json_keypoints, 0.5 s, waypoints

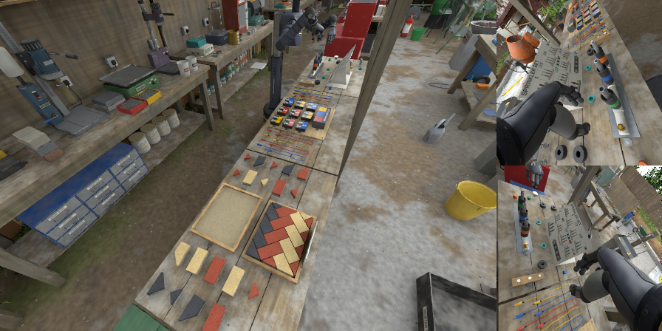R 371 -480 424, 0 1 -100, 71 71 0, 27, tips 15 26 124, 23 68 126, 7 68 125, -10 40 66, -21 39 59. L 396 169 230, 0 0 -100, -32 95 0, 44, tips 15 -18 125, 24 -76 125, 7 -77 125, -10 -40 66, -22 -39 60. Base. Camera 699 -2432 959, -33 61 -72, 91 42 -5
{"right": {"points": [371.4, -481.1, 543.7, 354.5, -496.8, 423.7, 387.8, -463.5, 423.8], "thumb": [15.4, 25.8, 124.4], "index": [23.4, 67.7, 125.5], "middle": [6.7, 68.0, 125.2], "ring": [-10.1, 39.9, 65.5], "little": [-21.4, 39.0, 59.4]}, "left": {"points": [396.4, 169.2, 349.9, 386.1, 198.8, 229.8, 406.4, 138.5, 230.0], "thumb": [14.8, -17.9, 124.5], "index": [23.8, -76.2, 125.2], "middle": [6.6, -76.7, 125.3], "ring": [-9.9, -40.0, 66.0], "little": [-21.6, -38.8, 59.8]}, "base": [0.0, 0.0, 0.000]}

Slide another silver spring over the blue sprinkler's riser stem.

{"right": {"points": [371.6, -481.4, 543.5, 354.5, -497.3, 423.4, 388.1, -463.8, 423.6], "thumb": [15.3, 25.9, 124.4], "index": [23.3, 67.7, 125.6], "middle": [6.7, 68.1, 125.2], "ring": [-10.1, 39.9, 65.2], "little": [-21.1, 39.0, 59.4]}, "left": {"points": [456.0, 252.0, 337.9, 436.8, 277.0, 217.8, 475.2, 226.0, 218.0], "thumb": [14.9, -17.7, 124.5], "index": [23.7, -76.7, 125.2], "middle": [6.6, -76.8, 125.2], "ring": [-9.9, -39.9, 65.9], "little": [-21.5, -38.9, 59.5]}}
